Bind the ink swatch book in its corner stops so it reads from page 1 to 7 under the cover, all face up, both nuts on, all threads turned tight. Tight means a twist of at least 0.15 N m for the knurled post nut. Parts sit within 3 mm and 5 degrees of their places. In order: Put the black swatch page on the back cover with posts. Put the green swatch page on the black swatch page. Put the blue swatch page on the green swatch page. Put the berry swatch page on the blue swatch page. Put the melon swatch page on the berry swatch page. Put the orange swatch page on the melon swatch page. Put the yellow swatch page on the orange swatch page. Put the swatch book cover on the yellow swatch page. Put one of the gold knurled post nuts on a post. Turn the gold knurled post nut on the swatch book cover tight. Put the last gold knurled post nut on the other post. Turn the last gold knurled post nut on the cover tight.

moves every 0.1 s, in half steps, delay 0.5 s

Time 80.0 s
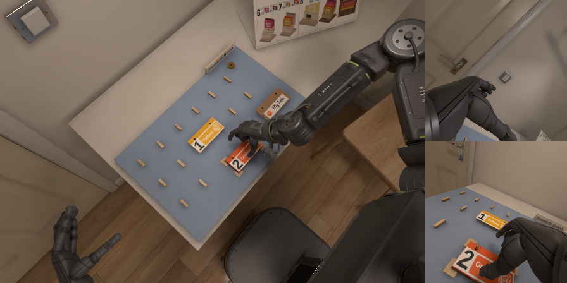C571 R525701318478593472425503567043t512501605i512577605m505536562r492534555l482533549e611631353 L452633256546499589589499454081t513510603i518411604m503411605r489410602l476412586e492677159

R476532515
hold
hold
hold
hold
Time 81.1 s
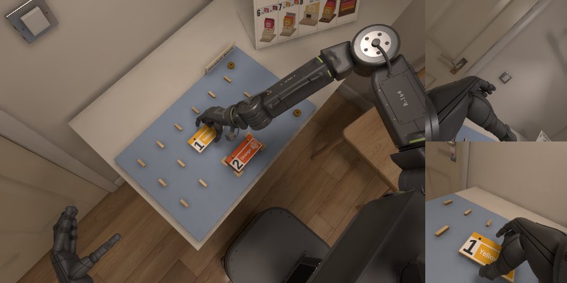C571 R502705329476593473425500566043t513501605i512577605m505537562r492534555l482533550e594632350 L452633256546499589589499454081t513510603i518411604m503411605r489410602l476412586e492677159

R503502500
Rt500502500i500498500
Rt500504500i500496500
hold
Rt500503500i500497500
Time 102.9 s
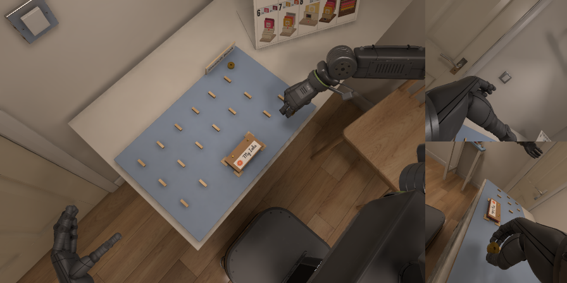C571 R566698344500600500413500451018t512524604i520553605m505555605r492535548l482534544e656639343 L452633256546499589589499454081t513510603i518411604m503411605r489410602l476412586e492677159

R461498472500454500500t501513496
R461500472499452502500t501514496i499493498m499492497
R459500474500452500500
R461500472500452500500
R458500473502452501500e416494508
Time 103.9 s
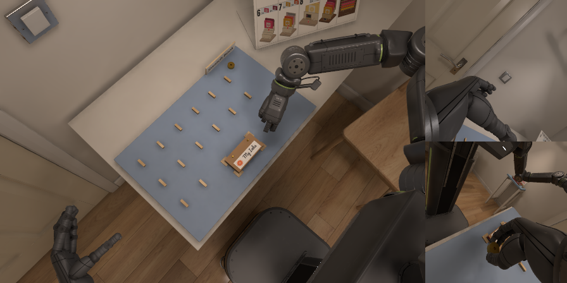C571 R549697333500600500463500407017t512524604i520553605m505554605r492536547l482535543e626634353 L452633256546499589589499454081t513510603i518411604m503411605r489410602l476412586e492677159

R465532476499470502500t501512497
R481528485t501509498i499496499m500495498e456508491
R492514494502492501500t501505498i499497499m500496498e476500495
R500504497t500503499i499498499m500497499r500500502l500500501
Rl500499502
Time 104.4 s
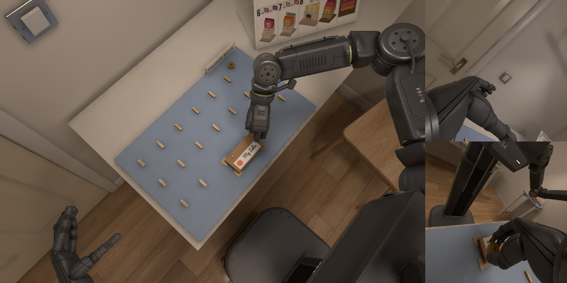C571 R539698327501600500496500400017t512524604i520553605m505554605r492536547l482535543e608635353 L452633256546499589589499454081t513510603i518411604m503411605r489410602l476412586e492677159

Rt501506499r500499503
Rt501510498i500497500m500495499r500500501
Rt501511497i500496499m500495498r500500499
Rl500501499
R504500501t500507498i499496499m500495498r500501498
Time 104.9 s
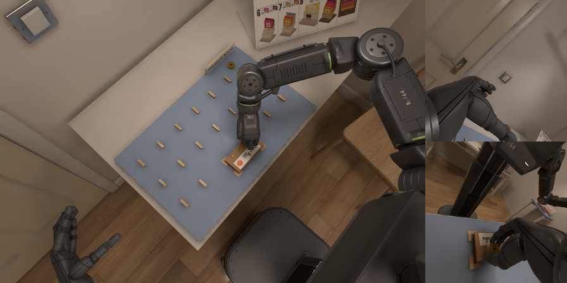C571 R534703324500600500510500401019t512523604i520553605m505554605r492536547l482535543e599637351 L452633256546499589589499454081t513510603i518411604m503411605r489410602l476412586e492678159

Rt500506498i499497499r500501499
hold
Rr500500501
R503498500t501509498
Rt501511498i500496499m500495498r499500500
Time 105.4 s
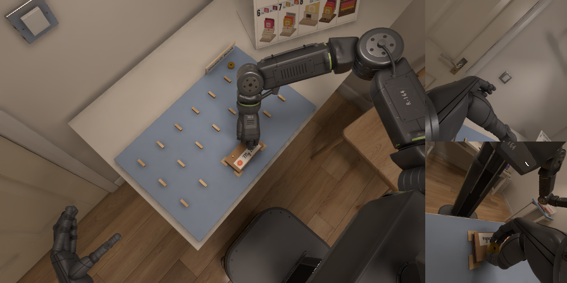C571 R534703324500600500510500401018t512524604i520553605m505555605r492535548l482534544e599637351 L451633256546499589589499454081t513510603i518411604m503411605r489410602l476412586e492678159

hold
Rm500494498r500500499l501500499
R502502501t501509498
R502504501t501507498i499497499m500495498
R502506501t501506499i499498500m500496499
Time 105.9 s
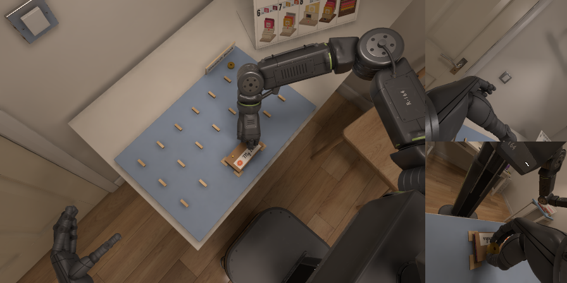C571 R534703324500600500510500401018t512523604i520553605m505554605r492536548l481535544e599637351 L451633256546499589589499454081t513510603i518411604m503411605r489410602l476412586e492678159

R503506500t501505499i499499500m500497499r500500501l500499501
R503506500r500499502l500499502
R503506500t500505499
Rt500504499r500499502l500500502
Rt500503499m500497499
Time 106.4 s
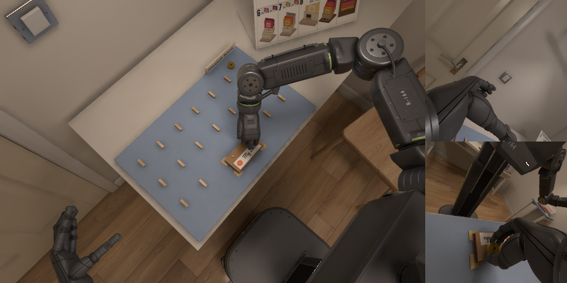C571 R534703324500600500510500401018t512523604i520553605m506555605r492536547l482535543e599637351 L452633256546499589589499454081t513510603i518411604m503411605r489410602l476412586e492678159

Ri500499499m500498499r500500502l501500502
Rt500504499
Rt500506499i500498500m499497499
Rt501510498i500496499m499495498r500500499l500500499
R503502500t501513497i499494499m500493498r500500498l500500498
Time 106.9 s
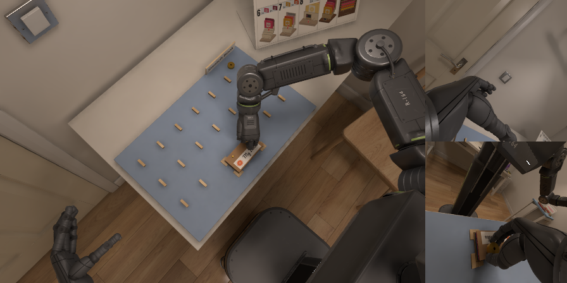C571 R534705324500600500510500401019t512523605i520554606m506555606r492535550l482534545e599638351 L451633256546499589589499454081t513510603i518411604m503411605r489410602l476412586e492678159

R501506498500504500500m500493497
R501506498500528500500r500500498l500500498
R502504497500558500500m500492497r500500498
R502500497500588500500e567492511
R501498498500608500500t501513496i499495498r500501499l500501499
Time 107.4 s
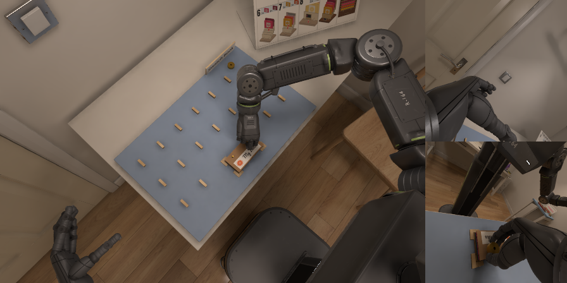C571 R534705324500600500510500401018t512524604i520553605m505555605r492535551l482534546e599638351 L451633256546499589589499454081t513510603i518411604m503411605r489410602l476412586e492678159

R498498499499618502500t502515495i499494498m499492497e576468506
R498498499500620503500t503517495m499491497r499501499
R498498499500614503500t503518494i499493498m499490496e554460499
R498498499499606502500
R498498499499600502500t502517494e518468496
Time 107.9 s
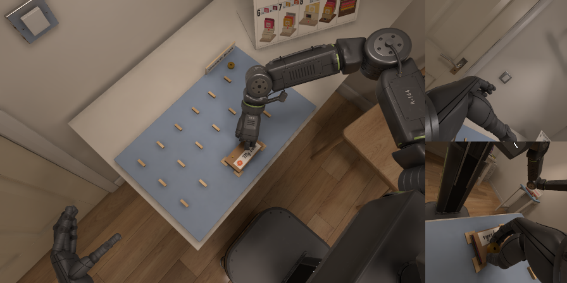C571 R534706324501600501478501403017t512524604i520552605m506554605r492535548l482534544e604638353 L452633256546499589589499454081t513510603i518411604m503411605r489410602l476412586e492678159

R501498498497598500500
R501498498499598502500
R500498500500606503500
R500498503502614504500
R500498503502622504500e458546503
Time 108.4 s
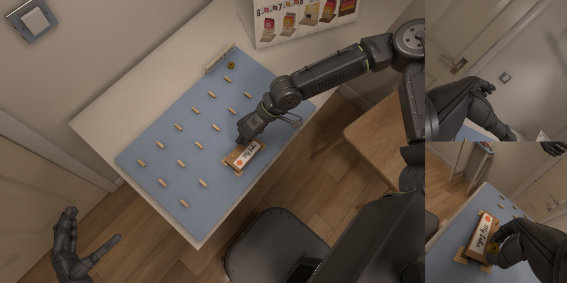C571 R534706324501600501414502449016t512524604i520553605m505554605r491536547l482535543e617630353 L452633256546499589589499454081t513510603i518411604m503411605r489410602l476412586e492677159

R500500503502622504500
R500500500500610503500e415514495 Le500498500
R500500500500594503500e409488491
R501500498502562501500
hold
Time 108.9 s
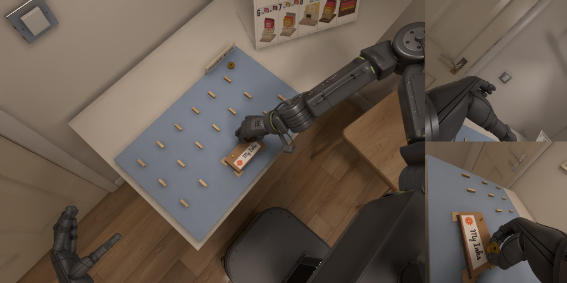C571 R534706324502600500402502518016t512525604i520552605m505555605r491536547l482535543e619634353 L452633256546499589589499454081t513510603i518411604m503411605r489410602l476412586e492677159

R503500500
Rt503514496i499495498m500491497
Rt503511497i499496499m500493498
hold
Rt501506499i500498500m499496499
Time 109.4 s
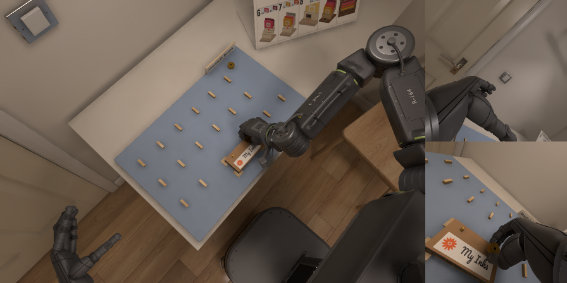C571 R534706324500600500434500575016t511525604i520552605m505554605r491536547l482535543e605636353 L451633256546499589589499454081t513510603i518411604m503411605r489410602l476412586e492677159

Rt499500500i500499500m500499500e496490499
R503494500500492500500t500499500i500501500m500501500
R504488501500478500500t500499500m500502500e519476502
R505486504500448500500t500499500i500502500e548474504
R505488504500414500500t500498500i500503500m500502500
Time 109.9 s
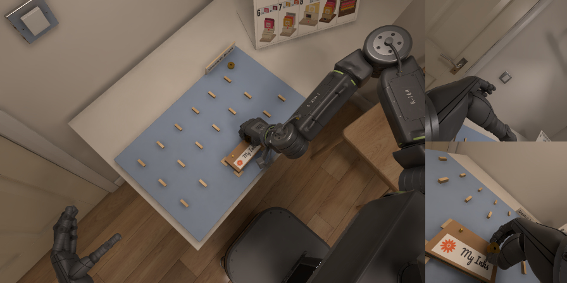C571 R534706324500600500436500577017t512524604i520553605m506555605r491536547l482535543e603635352 L452633256546499589589499454081t513510603i518411604m503411605r489410602l476412586e492677159

R503492502500386500500t500494500i500507500m500505500r500500501l500500501
R502494501498372499500t501494500r500498505l501498503e584494502
R499494502497372500500t501497500r500499504l501498504e563496500
R497494500498380503500l500499502
R496494502498390506500r500500502l500500501e504486498
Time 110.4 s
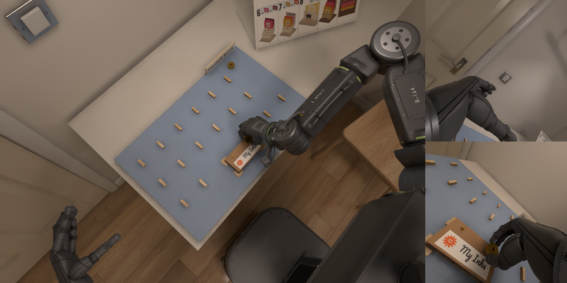C571 R534704324501600500424500565022t512521604i520555606m505557606r491536547l482535543e605632352 L451633256546499589589499454081t513510603i518411604m503411605r489410602l476412586e492677159

R494494501499394504500l500500501e493520502
R497496500499394504500r500500502
R500496497498386503500r500500502l500500501
R504498498496376502500l500500501
R505498496496368502500r500500502l501500501
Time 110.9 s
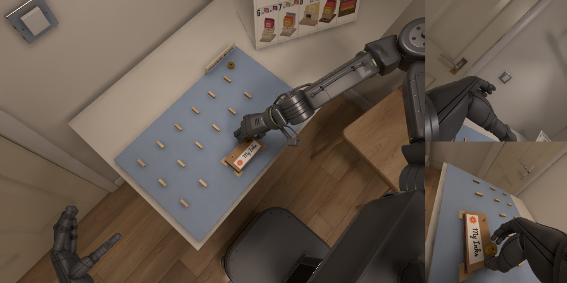C571 R534704324503600500401503485033t513517604i520562606m505562606r491534551l482533547e619629353 L452633256546499589589499454081t513510603i518411604m503411605r489410602l476412586e492677159

R505500496496364502500l501500501e406528494
R502504497497376500500t500505500i500494499m500494499l501500502
R501508498499402502500e414504487
R503510500500434500500t500505500i500494500m500494500l500500501e436498488
R503508500500464500500t500504500i500496500m500495500
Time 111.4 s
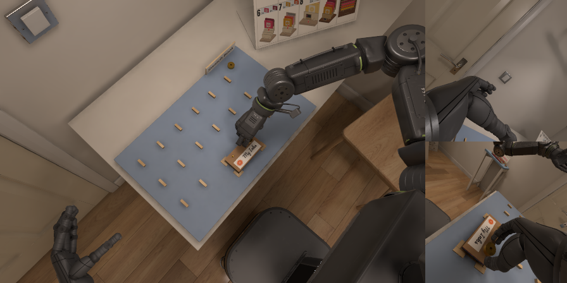C571 R534704325501600501441502420032t513517604i520562606m505562606r491534554l482533548e616636353 L452633256546499589589499454081t513510603i518411604m503411605r489410602l476412586e492677159

Rt500501500i500501500m500500499
R503500500t500507498i499499499m500498498r500500499l500500499
Rt501514496i499495498m500496498r500500497l500500498
Rt502517495i499493498m500494498l501500498
R503500500502504501500t502515496m500493498l501501498
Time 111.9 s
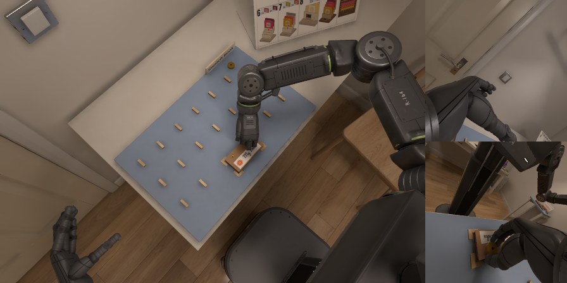C571 R534705324500600499509499400022t513521605i520555605m505555605r491534556l482533550e600640352 L451633256546499589589499454081t513510603i518411604m503411605r489410602l476412586e492677159

R504498498502526501500t502515495i499492498m499492497r500500498l501501498
R504498498500556500500r500500498
R504498498500586500500r500500498l500500498e567490511 Le499500502
R503498500500606500500t503516495m500493498r500500498l500500498
R501498498500616500500
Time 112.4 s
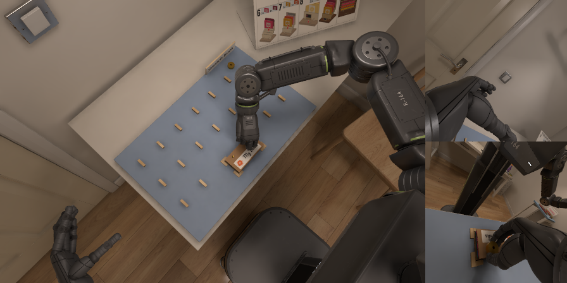C571 R534705324500600499513499401017t512524604i520555605m506554604r491534553l482533548e598639351 L451633256546499589589499454081t513510603i518411604m503411605r489410602l476412586e492677159

R500496500500620500500r500501498l500500498e573464503
R500498500499618502500
R500498500500614503500e542458497
R501498498500608503500r500501498l500501499e532472497
R501498498499604502500
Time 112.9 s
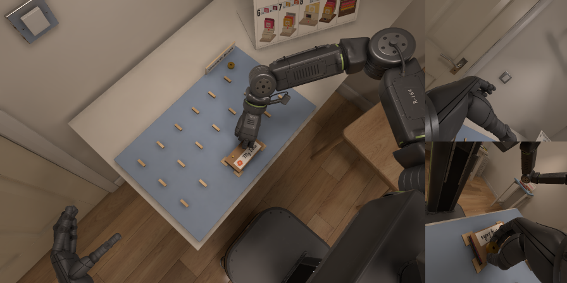C571 R534705324501600501466501406017t512524604i520554605m505553604r492534550l482534545e607638353 L452633256546499589589499454081t513510603i518411604m503411605r489410602l476412586e492677159

R502498497498604503500
R501498498499610502500
R503500500500618503500
R502500501502624504500e455542503
R503500500502622504500
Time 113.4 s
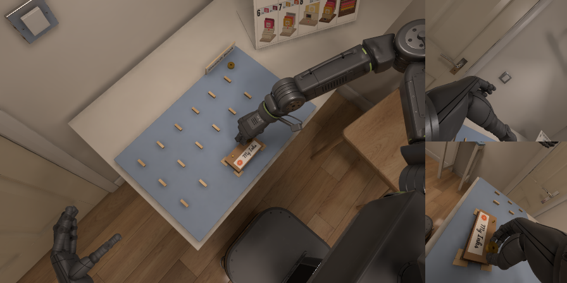C571 R534706324501600501409502460017t513524604i520554605m505553604r492536548l482534543e618631353 L452633256546499589589499454081t513510603i518411604m503411605r489410602l476412586e492677159

R501500498502608504500e414508497 Le500500500
R501500498502588501500e412488493
R501500498503556500500
hold
R502500501501510498500
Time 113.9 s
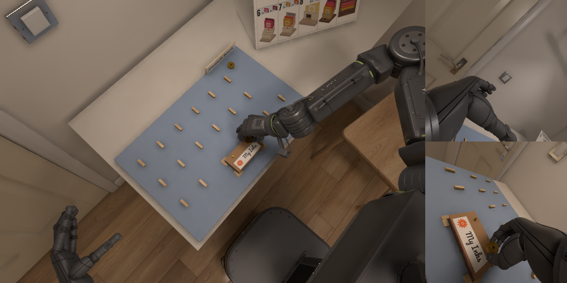C571 R534706324501600499407501536017t512524604i520554605m505553605r492536547l482535543e619637353 L452633256546499589589499454081t513510603i518411604m503411605r489410602l476412586e492677159

hold
hold
hold
hold
R503500500t502510498i499495499m500495498e494492498
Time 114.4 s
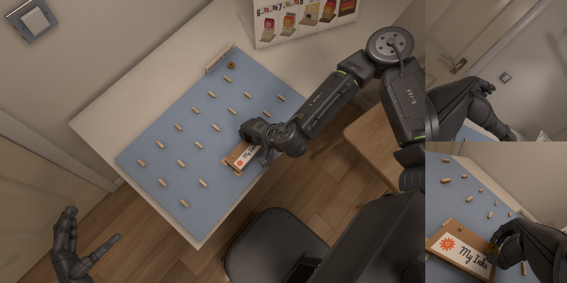C571 R534706324499600500434500575017t512524604i520554605m505553605r492536547l482535543e605637353 L452633256546499589589499454081t513510603i518411604m503411605r489410602l476412586e492677159

R503498500500498500500t500502500i500499500m500499500e494482498
R503492500500486500500t500499500i500501500m500501500
R503488500500466500500t500499500i500501500m500502500
R502488501500432500500t500499500i500502500m500502500
R502490501500400500500t500498500i500503500m500502500e580478504
R502494501500378500500t500495500i500505500m500506500r500500501l500500501e578474500
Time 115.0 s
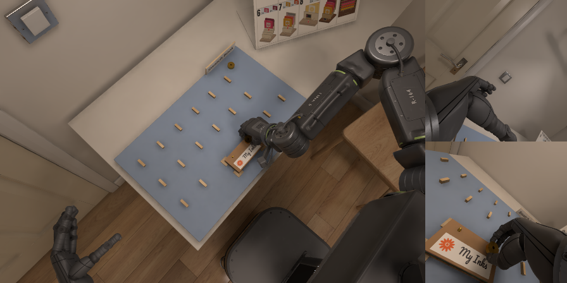C571 R534706324500600500434500576017t512524604i520554605m505553605r492536547l482535543e605636353 L452633256546499589589499454081t513510603i518411604m503411605r489410602l476412586e492677159

R500496500500370500500r500499504l501498502e564478499
R498494499499376502500i500503500r500499503l501498504
R497494500498388503500m500502500r500499505l500499503e504470495
R495494504499398504500r500499504l500500502e497500500
R496496502499400504500r500499504l500500501e496538505
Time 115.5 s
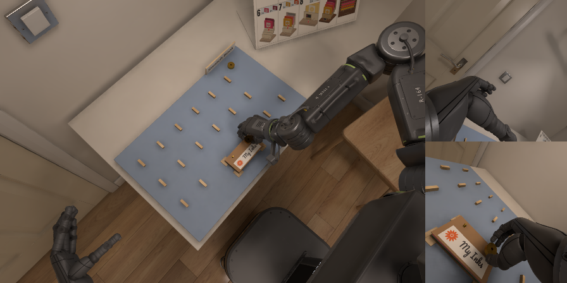C571 R534704324501600500415501552022t512522604i520557605m505556605r492536547l482535543e612633353 L451633256546499589589499454081t513510603i518411604m503411605r489410602l476412586e492677159

R498496499498394503500r500500502l500500501
R504498495496382502500t501499500l500500501
R505498496496372502500r500500501l500500501
R505500496496366502500l500500501e418536498
R502502497499366502500t500502500i500499500m500499500l501500502e403518491
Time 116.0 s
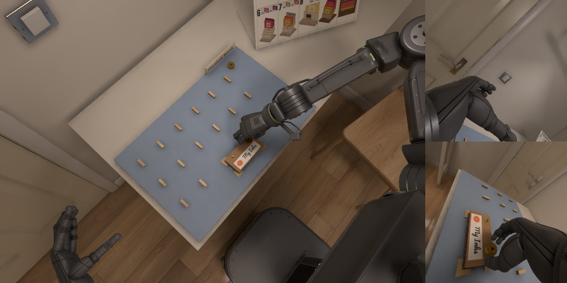C571 R534704324502600501404502471032t512517604i520562605m505562605r492534553l482533547e619627353 L452633256546499589589499454081t513510603i518411604m503411605r489410602l476412586e492677159

R502504497499386502500t500505500i500496500m500493500
R503508500500414500500i500496500m500496500e423500489
R503508500500448500500t500504500i500496500m500495500e452496491
R504506501t500504500i500496500m500495500e472494494
Rt500504500i500496500e488498499
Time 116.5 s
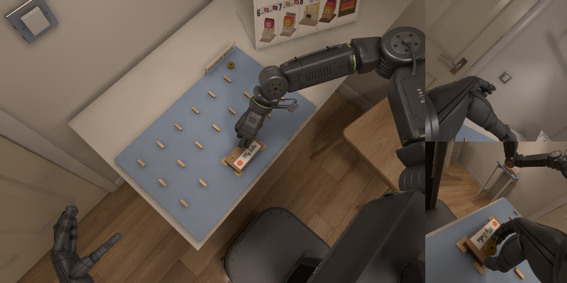C571 R534704324501600500456501410033t513516604i520562605m505562605r492534555l482533548e612638353 L452633256546499589589499454081t513510603i518411604m503411605r489410602l476412586e492677159

Rt500501500i500496500m500501500
Rt500505499i499499500m500498499r500500499
Rt501512497i499496499m500494498r500500497l500500498
R503500500500510500500m500494498
R503500500500536500500t501512497i499494498m500493498l500500498
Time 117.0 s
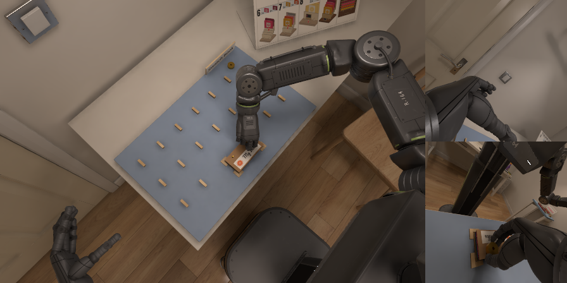C571 R534705324500600499512500401021t513522604i520556605m505556605r492534556l483533550e598639351 L451633256546499589589499454081t513510603i518411604m503411605r489410602l476412586e492677159

R501498498500568500500r500500498l500500498e550492511 Le499502502
R501498498500596500500r500500498
R500498500500612500500t502514496i499494499m500493498r500500498l501500498
R500498500499620502500t502516495i499493498m500492497r500500498e576472506
R500498500499620502500t503518494i499492497m499491496r500500498l500501498
R500498500500614503500r500500498l500500498e550456498
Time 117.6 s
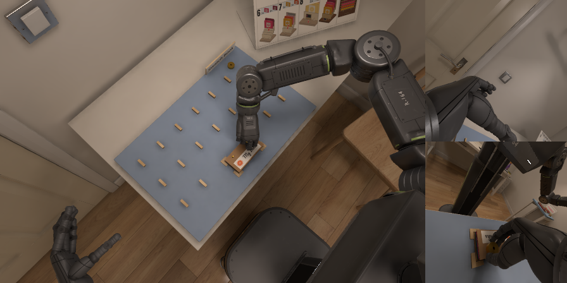C571 R534705324500600500507500400018t513524604i520555605m505554605r492534553l482533548e599639352 L451633256546499589589499454081t513510603i518411604m503411605r489410602l476412586e492677159

R500498500499606502500r500501498l500500498e535460497
R501498498499602502500i499491498m500492497l500501499
R501498498497598500500
R502498497499602502500
R501500498500610503500r499501499l500501499
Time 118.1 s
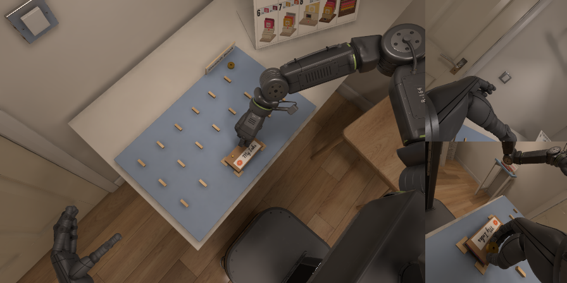C571 R534706324501600501437501422017t512524604i520554605m505554605r492534550l483533545e614634353 L452633256546499589589499454081t513510603i518411604m503411605r489410602l476412586e492677159

R502500501502618504500
R502500501502624504500
R502500501502618504500e430532499
R501500498500606503500e411502495
R501500498502582501500e413480491
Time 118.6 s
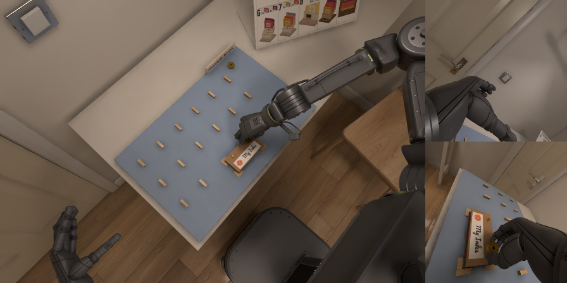C571 R534706324502600500401502483017t513525604i521554605m505553605r492534548l482534543e619629353 L451633256546499589589499454081t513510603i518411604m503411605r489410602l476412586e492677159

R501500498503550500500
hold
R503500500501508498500
hold
Rt503513496i498492497m500493497r500501499
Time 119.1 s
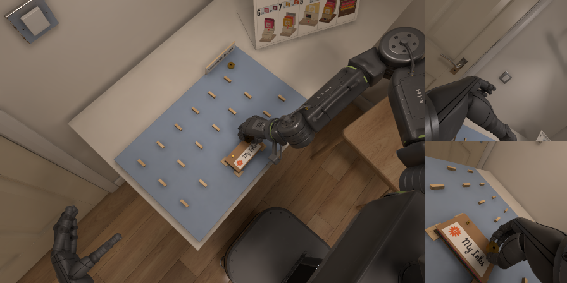C571 R534706324500600499420501559016t512525604i521554605m505554605r491535547l482535543e611638353 L452633256546499589589499454081t513510603i518411604m503411605r489410602l476412586e492677159

Rt503511497i498493498m500494498
hold
Rt502506499i499496499m500497499
Rt500501500i500499500m500499500e496492499
R503496500500494500500t499500500i501501500m500501500
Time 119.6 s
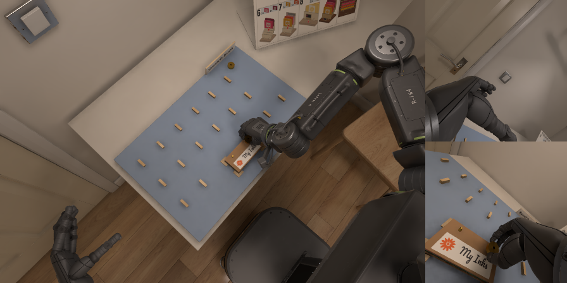C571 R534706324500600500434500576016t512525604i521554605m505554605r491535547l482535543e604635352 L452633256546499589589499454081t513510603i518411604m503411605r489410602l476412586e492677159

R503492500500478500500t500499500i500501500m500502500
R502488501500452500500t500498500i500502500m500502500e540478503
R500488503500418500500t500497500i500502500m500502500
R500492503500390500500t500494500i500505500m500506500r500499503l500500502
R502496501498372499500l500499503e580490501
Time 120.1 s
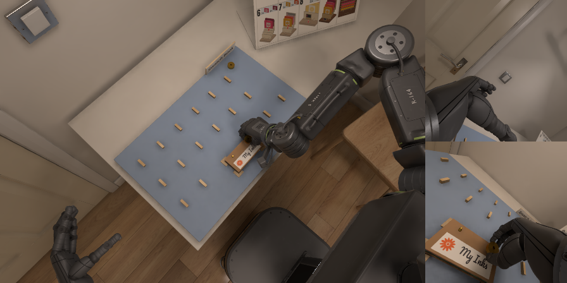C571 R534706324500600500435500576018t512524604i520555605m505554605r491536547l482535542e604635352 L452633256546499589589499454081t513510603i518411604m503411605r489410602l476412586e492677159

R500496500499372502500m501504500r500498506l501498505
R497494500498384503500r500500504l500499503
R496492502499400504500r500500502e496462495
R495494504499406504500r500500502l500500501e494502501
R497496500500402503500l500500501
